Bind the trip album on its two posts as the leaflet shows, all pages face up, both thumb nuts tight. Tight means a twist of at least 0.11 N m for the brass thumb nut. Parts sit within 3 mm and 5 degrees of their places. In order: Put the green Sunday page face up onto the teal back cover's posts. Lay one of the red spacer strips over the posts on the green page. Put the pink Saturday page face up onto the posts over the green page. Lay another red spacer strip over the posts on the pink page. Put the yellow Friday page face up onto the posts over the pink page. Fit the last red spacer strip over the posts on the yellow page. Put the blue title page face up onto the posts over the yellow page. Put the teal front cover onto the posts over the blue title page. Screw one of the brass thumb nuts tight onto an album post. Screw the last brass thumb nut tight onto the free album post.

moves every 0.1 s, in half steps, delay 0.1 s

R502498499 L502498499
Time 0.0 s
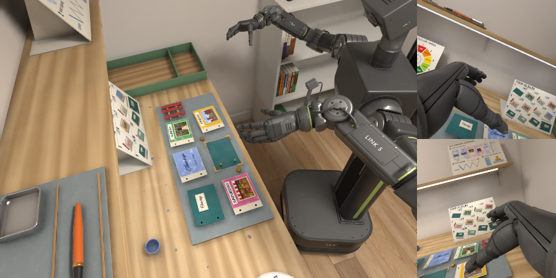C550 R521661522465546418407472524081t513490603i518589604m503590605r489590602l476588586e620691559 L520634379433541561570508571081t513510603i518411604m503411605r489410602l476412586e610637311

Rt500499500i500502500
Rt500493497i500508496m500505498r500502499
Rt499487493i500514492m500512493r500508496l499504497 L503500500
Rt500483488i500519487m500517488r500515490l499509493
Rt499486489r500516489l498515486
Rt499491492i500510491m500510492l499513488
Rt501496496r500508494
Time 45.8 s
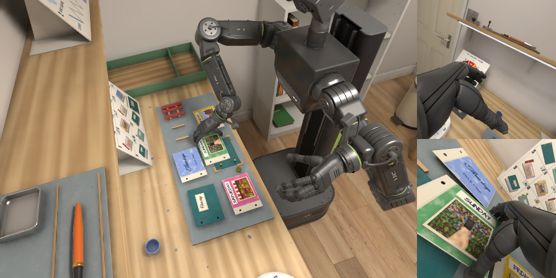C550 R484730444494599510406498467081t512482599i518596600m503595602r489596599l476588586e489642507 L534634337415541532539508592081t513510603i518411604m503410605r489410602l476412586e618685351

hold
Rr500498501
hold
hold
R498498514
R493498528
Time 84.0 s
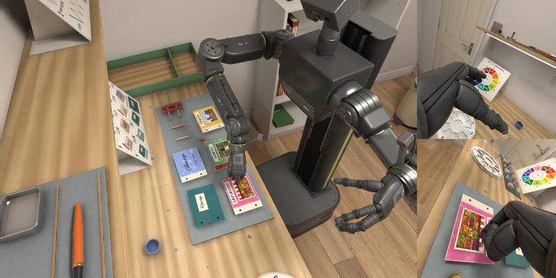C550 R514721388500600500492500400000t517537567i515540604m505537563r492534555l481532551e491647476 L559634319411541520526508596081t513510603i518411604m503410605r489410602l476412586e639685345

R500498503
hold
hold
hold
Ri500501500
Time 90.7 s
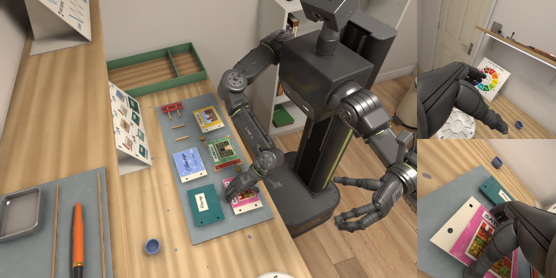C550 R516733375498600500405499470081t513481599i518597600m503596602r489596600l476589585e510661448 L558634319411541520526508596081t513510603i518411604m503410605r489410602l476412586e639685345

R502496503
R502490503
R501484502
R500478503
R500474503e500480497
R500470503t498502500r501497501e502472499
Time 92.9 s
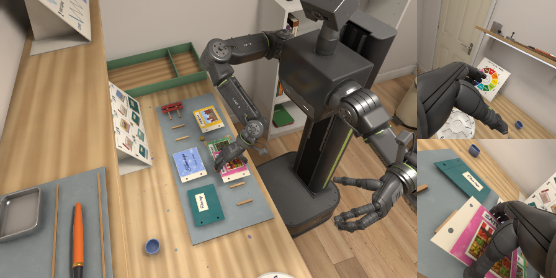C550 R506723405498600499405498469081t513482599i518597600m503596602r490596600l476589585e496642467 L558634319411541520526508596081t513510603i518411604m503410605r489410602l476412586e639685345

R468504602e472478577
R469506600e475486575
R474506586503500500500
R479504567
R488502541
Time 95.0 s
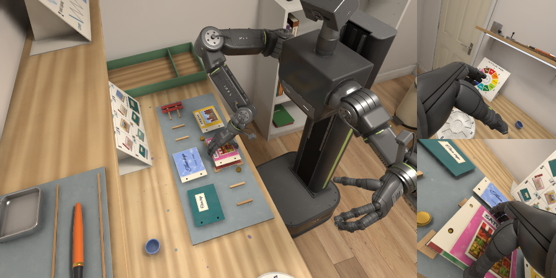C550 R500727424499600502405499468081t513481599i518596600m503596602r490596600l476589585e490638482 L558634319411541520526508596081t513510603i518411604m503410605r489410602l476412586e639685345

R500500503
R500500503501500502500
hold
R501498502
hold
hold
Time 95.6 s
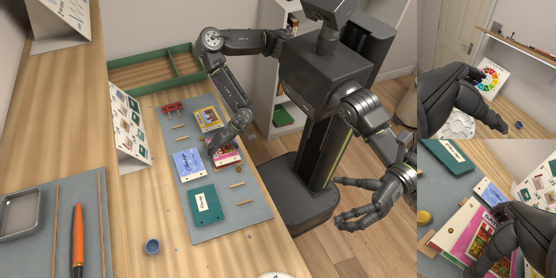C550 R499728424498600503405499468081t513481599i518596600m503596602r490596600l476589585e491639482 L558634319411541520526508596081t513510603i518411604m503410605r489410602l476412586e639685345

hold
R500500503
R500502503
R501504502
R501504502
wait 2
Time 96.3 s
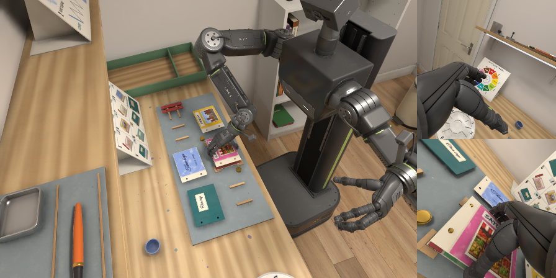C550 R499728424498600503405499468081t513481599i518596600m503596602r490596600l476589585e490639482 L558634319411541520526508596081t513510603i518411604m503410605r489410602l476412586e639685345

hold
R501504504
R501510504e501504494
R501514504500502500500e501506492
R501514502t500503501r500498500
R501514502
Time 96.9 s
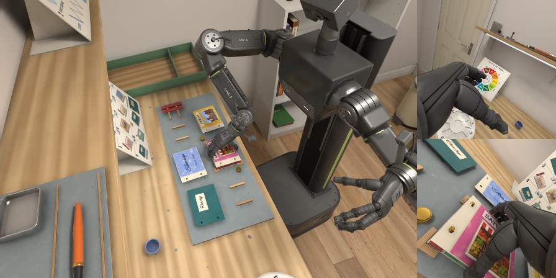C550 R499730424498600503405499469081t513481599i518596600m503596602r490595600l476589585e491640481 L558634319411541520526508596081t513510603i518411604m503410605r489410602l476412586e639685345

R501514502
Rr499500500
hold
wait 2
Rt499501501i500499501r501500500
Rt500499500i500499500m500499500r501500500
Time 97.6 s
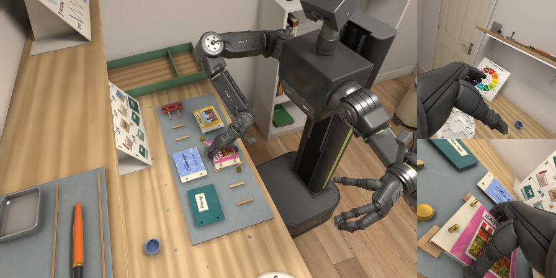C550 R499733424498600503405499469081t513482599i518597600m503596602r489596599l476589585e490642480 L558634319411541520526508596081t513510603i518411604m503410605r489410602l476412586e639685345

Rt500499499i500501499m500501499r500501499l500501499
Rt499499499i500502499m500502499r499502499l500502499
Rt500498498i500503498m500503498r499503498
Rt499497498i500503498m500503498r500503498
Rt499495497i500504497m500506496r500506495l500507495
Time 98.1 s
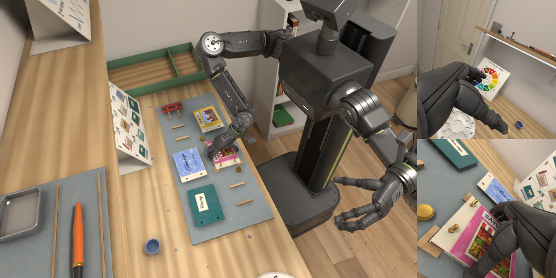C550 R499733424498600503405499469081t513480598i518599598m503598601r489598598l476589585e490642480 L558634319411541520526508596081t513510603i518411604m503410605r489410602l476412586e639685345

Rt500496498l500510491
Rm500503498
Rt501500499r501501499
R501494502l499503497
R501482502
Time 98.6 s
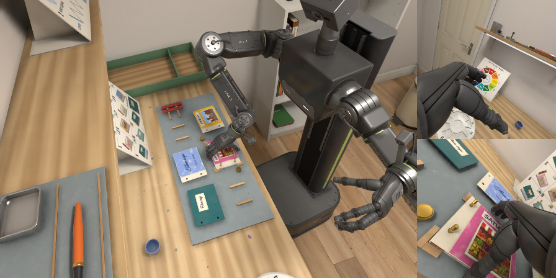C550 R499733424498600503405499469081t513475595i518603595m503604597r489604593l477597578e490642480 L558634319411541520526508596081t513510603i518411604m503410605r489410602l476412586e639685345

R501466502
R501454502
R501448502e506460515
R501450504e508462514
R500462503
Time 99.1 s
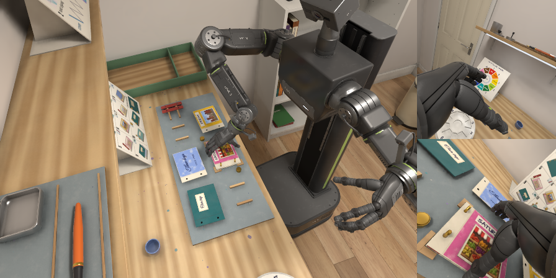C550 R499727424498600503405499469081t513475594i518603595m503604597r490604593l476599577e491637482 L558634319411541520526508596081t513510603i518411604m503410605r489410602l476412586e639685345

R500478503
hold
hold
hold
hold
Rt500501502i500498502m500499501r500499501
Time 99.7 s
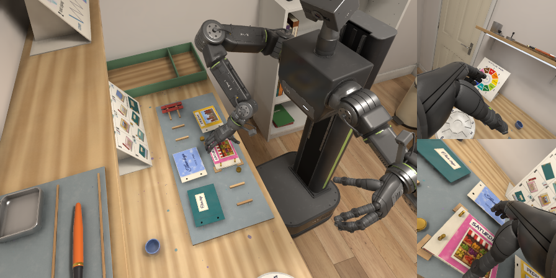C550 R499721424498600503405499469081t513475594i518603595m503604597r490604593l476599577e492633484 L558634319411541520526508596081t513510603i518411604m503410605r489410602l476412586e639685345

Rt500505505i501494505m501496503r499483505l500495504
Rt500509507i502490508m501491506r500446497l502467512
Rt502511506i502489507m502488507r501435475l505440498
Rt500509504i501491504m501490505r502451459l506442472
Rt499506502m501494503r502481466l505468461
Ri500498501r501496486
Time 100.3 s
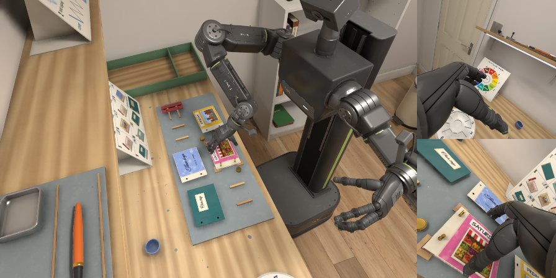C550 R499721424498600503405499469081t514487602i520591603m505592604r491537573l480540577e492633484 L558634319411541520526508596081t513510603i518411604m503410605r489410602l476412586e639685345

hold
Rr500500498 B500500499
Rr500500497 B499496490
B498488474
B498481459
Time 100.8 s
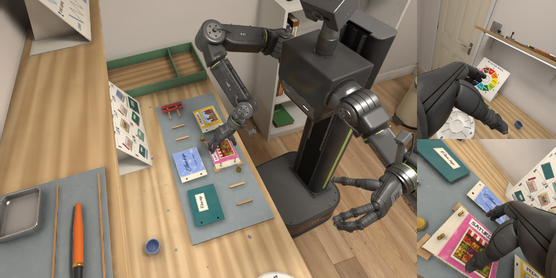C550 R499721425498600503405499470081t513490603i520589604m505590605r492534557l482533551e492633486 L557635320411541521527508596081t513510603i518411604m503410605r489410602l476412586e638685345

Rr500500499 B497479455
B498483463
B499491480
hold
hold
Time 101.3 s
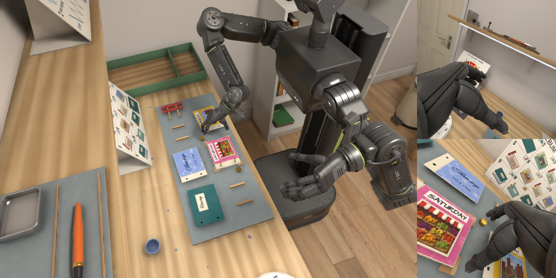C550 R492721448499600502402499482081t512490603i520589604m505590605r492534556l482533551e493633508 L536634337415542532539509592081t513510603i518411604m503410605r489410602l476412586e620685349

hold
hold
hold
hold
R503498500
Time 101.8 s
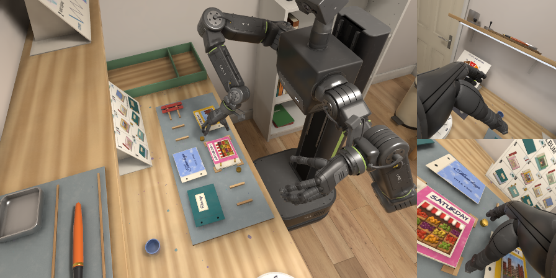C550 R492721447498600503402499483081t512490603i520589604m505590605r492534556l482533551e493633508 L536634335415541532539508592081t513510603i518411604m503410605r489410602l476412586e620685349

hold
hold
hold
R489498513500490500500t500505502i500499501m500498500
R476496525500478500500t500512501i500493501m500492500
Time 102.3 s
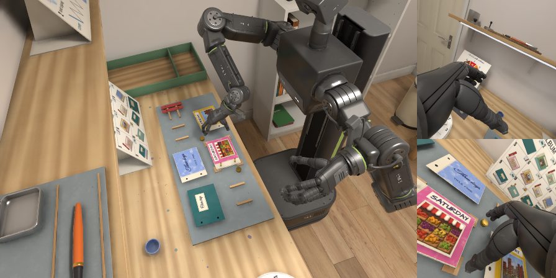C550 R493721447498600503402499483081t512490603i520589604m505590605r492534556l482533551e493633507 L536634335415541532539508592081t513510603i518411604m503410605r489410602l476412586e620685349

R463494537498466501500t500516501i500488501m500488500
R455492543497458500500i500487500m500488500e499498597
R451494548497456500500t500510500i500489500m500488500e499516614
R449494549497454500500t500512500i500489500m500488500e504526618
R449494549498454501500t500513500i500488500m500488500e510530616
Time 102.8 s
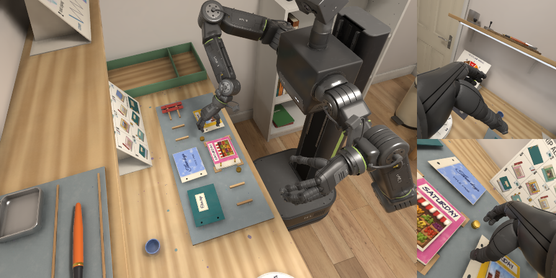C550 R485720454498600502409499460056t513507605i520574605m505575605r492534556l482533551e493633524 L536634335415541532539508592081t513510603i518411604m503410605r489410602l476412586e620685349

R448494548498454501500t500505500i500488500m500488500e517528609
R448496548499454498500t500503500i500495500m500495500e521526594
R448496548499454498500t500503500i500496500m500495500e523522580
R449498549497454500500t500504499m500499499r500500499l500500499e524512567
R451498548498454501500t500501500m500498500r500501500e522502551
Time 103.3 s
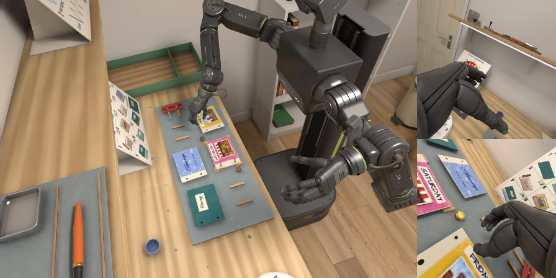C550 R473719464499600501428499431031t513517605i520561605m505561605r492534556l482533551e496639546 L536634335415541532539508592081t513510603i518411604m503410605r489410602l476412586e620685349

R451498548497454500500t500502500i500498500m500498500r500501500e518492531
R450498547497454500500t500503500m500498500r500500499l501500499e514492522
R445498547497456502500t500501500i501500500m500499500r500499500l501500500
R444500546497456502500t500499500i500501500
R447502546498454501500i500501500m500501500r500500501l500500501
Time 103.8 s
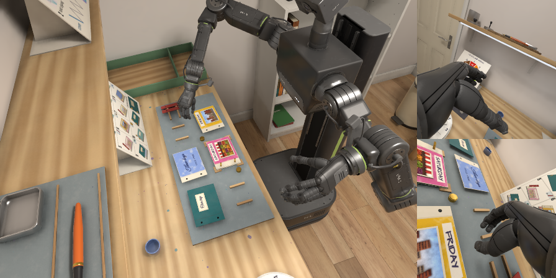C550 R462719474499600499455498411025t513521604i520558605m505559605r492534555l482533549e500639554 L536634335415541532539508592081t513510603i518411604m503410605r489410602l476412586e620685349

R450502547497452500500
R451504548497452500500
R451504548496452501500
R450506547496452501500
R450506547498452501500
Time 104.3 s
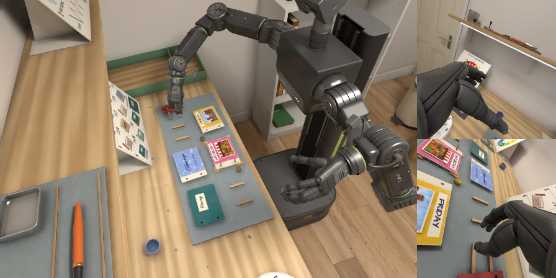C550 R451720483500600497488497401027t512519604i520559605m505559605r492534556l482533550e500654559 L536634335415541532539508592081t513510603i518411604m503410605r489410602l476412586e620685349

R450506547498454501500
R451506545498454501500e470524442
R458506538498460501500
R468504531498468501500
R481502519
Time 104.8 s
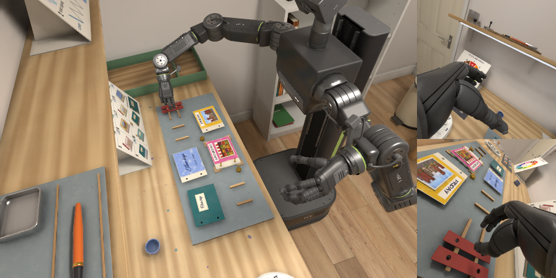C550 R440721493501600495522494403027t512519604i520559605m505559605r492534556l482533550e495661550 L536634335415541532539508592081t513510603i518411604m503410605r489410602l476412586e620685349

hold
hold
hold
hold
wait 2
R514516499500498500500
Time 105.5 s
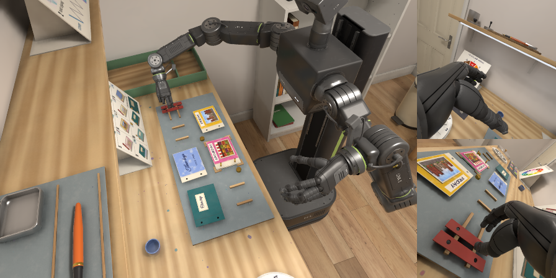C550 R437722495501600495529495405027t512519604i520559605m505559605r492534556l482533550e493662546 L536634335415541532539508592081t513510603i518411604m503410605r489410602l476412586e620685349

R525534497
R525536497
R514528499
R506518501
R503516500
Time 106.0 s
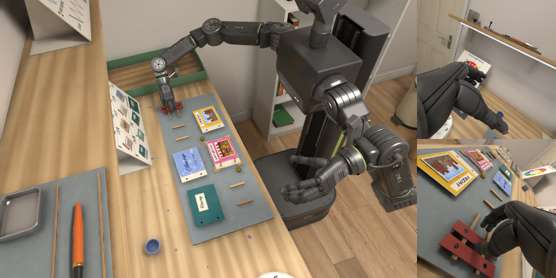C550 R440727495501600495530495405027t512519604i520559605m505559605r492534556l482533550e494664548 L536634335415541532539508592081t513510603i518411604m503410605r489410602l476412586e620685349

R502514499
R501512502
R501508502
hold
hold
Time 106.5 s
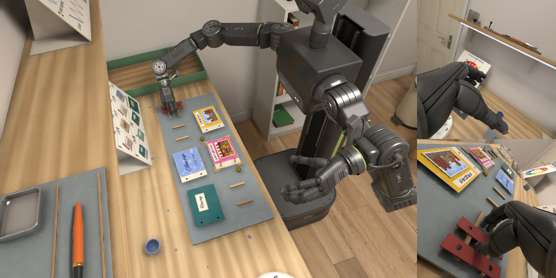C550 R440730494502600495530495405028t512519604i520559605m505559605r492534556l482533550e494666547 L536634335415541532539508592081t513510603i518411604m503410605r489410602l476412586e620685349

hold
Rt500503500i500497500m500497500
Rt500505500i500495500m500495500
Rt500505500i500494500
Rt500505500i500494500m500495500
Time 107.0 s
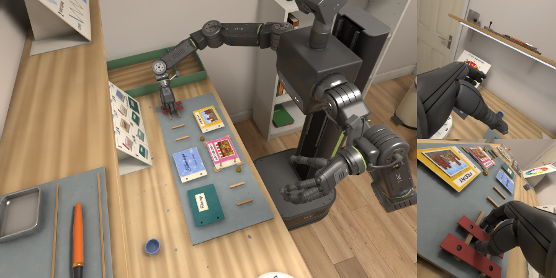C550 R440730494502600495530495405021t513522604i520556606m505556605r492534556l482533550e494666547 L536634335415541532539508592081t513510603i518411604m503410605r489410602l476412586e620685349

Rt500504500i500494500m500495500
Rt500499500i500499500m500495500
Rt501504499i500497499m500499499r500500499
Rt501510497i499496498m500498498r500500498l500500498
Rr500500497
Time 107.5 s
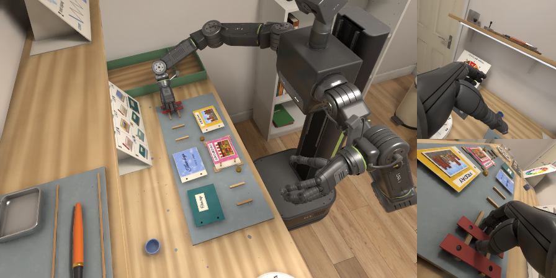C550 R440730494501600495530495405017t513523605i520552606m505553605r492534555l482533550e494666547 L536634335415541532539508592081t513510603i518411604m503410605r489410602l476412586e620685349

R501492502t501510498i499495499m500497499l501500498
R501484502r500500498l501500498
R501478502r500500498
R503474500r500500498l500500498
R503468500
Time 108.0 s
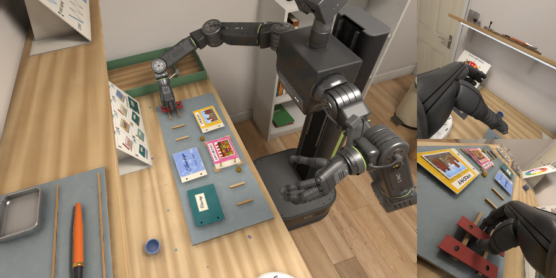C550 R440728494501600495530495405016t513524605i520553606m506553605r492534552l483533547e494665547 L536634335415541532539508592081t513510603i518411604m503410605r489410602l476412586e620685349

R503462500r500500498l500500498e501478504
R503470500e498482501
hold
R501494502
hold
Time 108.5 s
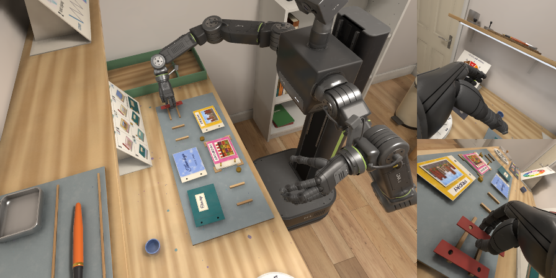C550 R440723494501600495530495405016t513524605i520553606m506553605r492533550l482533545e494662548 L536634335415541532539508592081t513510603i518411604m503410605r489410602l476412586e620685349

Rr500501499l500501499
hold
R512496489
R530494466
R551490438t501507498r499501500
R567486419500502500500e503478508 Le500500500
R577484405e499476498
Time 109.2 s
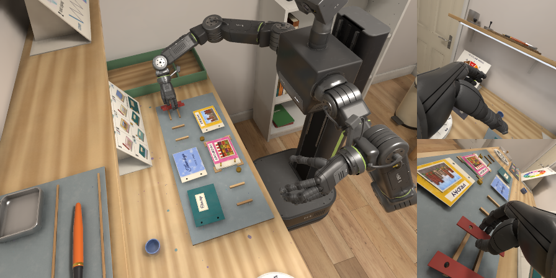C550 R444722489501600495530495405016t513524605i520552606m506553605r492535549l482534544e495661550 L536634335415541532539508592081t513510603i518411604m503410605r489410602l476412586e620685349

R581484401e495478489
R582486398499502498500e493476480
R582486398499502498500
R583488400
R583490397499502498500
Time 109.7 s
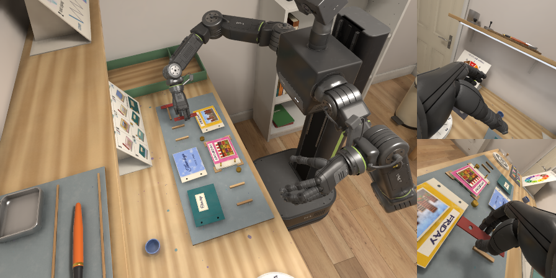C550 R461719468501600496528495404016t512524605i520552606m506553605r491535549l482534544e494655548 L536634335415541532539508592081t513510603i518411604m503410605r489410602l476412586e620685349

R582492398499502498500e483478446
R582494398e482474434
R583496400499502498500e484468427
R583500400
R581500401
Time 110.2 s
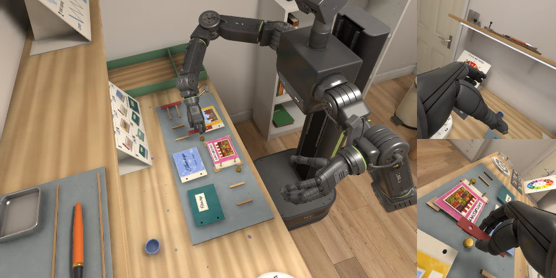C550 R478718446502600496527496404016t512524605i520552606m506553605r491535549l482534544e491650535 L536634335415541532539508592081t513510603i518411604m503410605r489410602l476412586e620685349

R580502400500502500500
R580504400e501468393
R582504398497502500500e510464384
R576504407497502500500e514472393
R563504424e514490413
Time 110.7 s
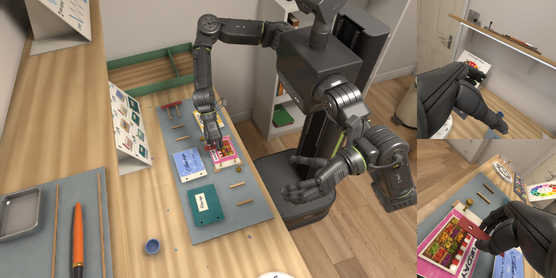C550 R495718424503600496526496404016t512524605i520552606m506553605r491535549l482534544e490643514 L536634335415541532539508592081t513510603i518411604m503410605r489410602l476412586e620685349

R546502447e510498443
R524500472e506502468
Re502502486
hold
hold
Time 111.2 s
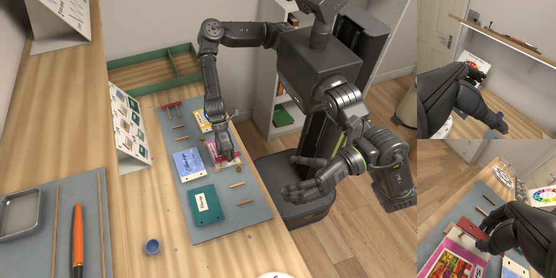C550 R504719412503600496525495403016t512524605i520552606m506553605r491535549l482534544e492641502 L536634335415541532539508592081t513510603i518411604m503410605r489410602l476412586e620685349

hold
R501510502
R501520502e496524498
R501528502e494532499
R501528502e494534499
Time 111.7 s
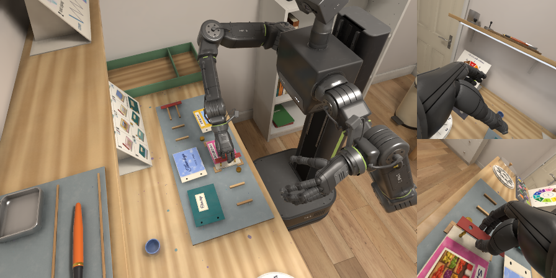C550 R504721412503600496526495403016t512524605i520552606m506553605r491535549l482534544e492642501 L536634335415541532539508592081t513510603i518411604m503410605r489410602l476412586e620685349

R501522502
R501516502
R500508503
R500504503e497516502
R500502503e496516505
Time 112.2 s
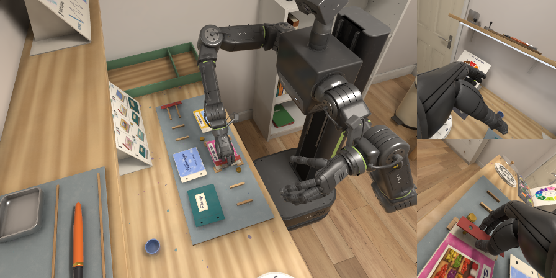C550 R504725412503600496526495403016t512524605i520552606m506553605r491535549l482534544e491647501 L536634335415541532539508592081t513510603i518411604m503410605r489410602l476412586e620685349

R501502502e496518505
Re498512504
R503500500
hold
R502500503
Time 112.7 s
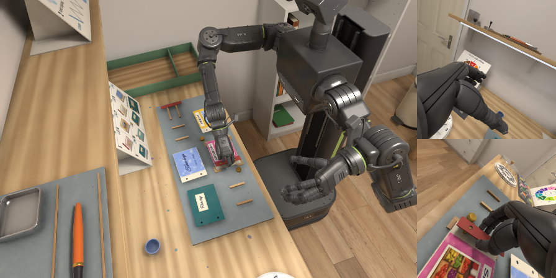C550 R504726412503600495525495403016t512524605i520552606m506553605r491535549l482534544e490649502 L536634335415541532539508592081t513510603i518411604m503410605r489410602l476412586e620685349

hold
R501500504
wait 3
R501500502
Rt502508498i500496498m499498499l500500501
hold
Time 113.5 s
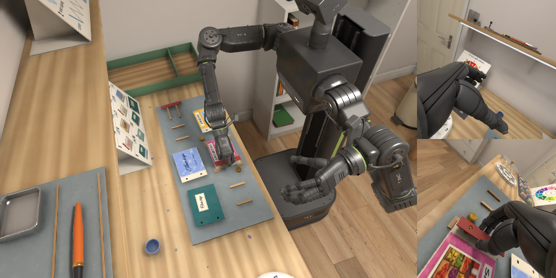C550 R504726412503600495525495403016t512523605i520552606m506553605r491535549l482534544e490650502 L536634335415541532539508592081t513510603i518411604m503410605r489410602l476412586e620685349

R501500502
R501502502
hold
hold
hold
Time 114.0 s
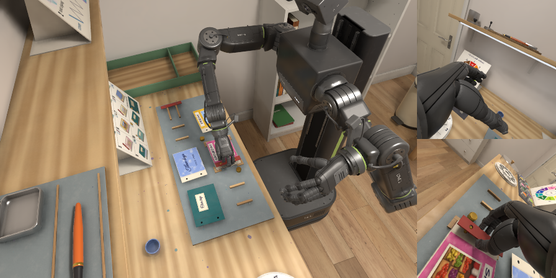C550 R504727412503600496525495403016t513524604i521552605m505553605r491535549l482534545e490650502 L536634335415541532539508592081t513510603i518411604m503410605r489410602l476412586e620685349

R502504503
R502508503
R502512503
R501512502
hold
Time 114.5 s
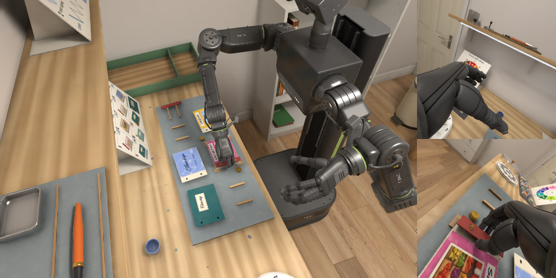C550 R504728412503600496525495403016t513524604i521552605m505553605r491535549l482534545e490651502 L536634335415541532539508592081t513510603i518411604m503410605r489410602l476412586e620685349

hold
hold
Rt501505499i499497500
Rt500502500i500499500m500499500
Rt500499500i500501500m500501500
